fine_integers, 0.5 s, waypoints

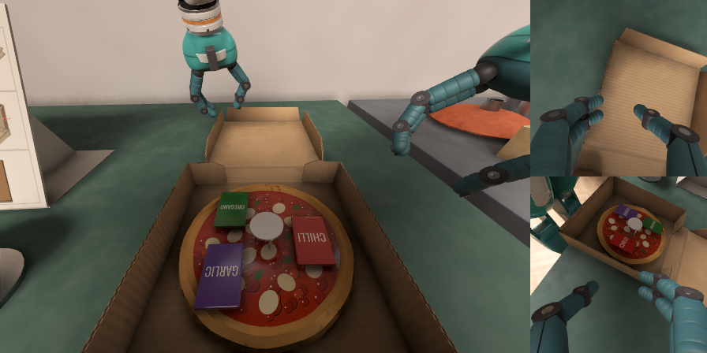R 366 -195 119, -15 56 -82, 86 48 17, 54, tips 0 -36 145, 12 35 146, -12 35 146. L 620 85 103, 37 -2 -93, 22 -97 11, 41, tips 0 30 145, 12 -29 147, -12 -29 147. Base. Head -1 38. Camera 194 -1 233, 79 -1 -62, -1 -100 0
36560,-19548,11860,-12897,-23160,-6019,5432,0,-3622,14543,1151,3528,14640,-1151,3513,14628,62002,8500,10337,29989,3707,5707,4118,0,2957,14542,1151,-2853,14662,-1151,-2889,14665,0,0,0,-148,6671

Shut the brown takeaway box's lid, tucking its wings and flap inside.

37176,-14986,10595,-18065,-17040,-5617,5455,0,-3651,14547,1151,3537,14633,-1151,3513,14610,66998,12384,9871,29846,-332,6776,4082,0,2949,14558,1151,-2829,14703,-1151,-2865,14705,-16,6,2,-146,6671
